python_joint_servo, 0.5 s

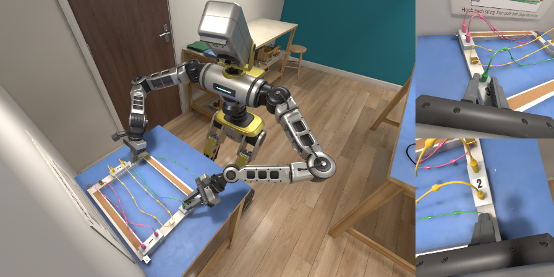R joints 68 52 -76 105 -125 76 58, 514 -235 36, 41 -2 -91, -6 -100 0, 0. L joints 62 56 -84 114 -156 34 55, 525 131 57, 72 -44 -53, -52 -85 0, 22. Torso joints 372. Base. Camera 736 403 741, -55 -44 -71, -62 79 -1
right.servo_j([1.178, 0.903, -1.331, 1.835, -2.173, 1.329, 1.004])
right.gripper.move(0.000)
left.servo_j([1.088, 0.974, -1.471, 1.992, -2.717, 0.600, 0.953])
left.gripper.move(0.022)
torso.move(0.372)
base.move(0.000, 0.000, 0.000)

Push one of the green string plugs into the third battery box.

right.servo_j([1.178, 0.903, -1.331, 1.835, -2.174, 1.328, 1.004])
left.servo_j([1.395, 1.000, -1.625, 2.105, -2.232, 0.839, 0.509])
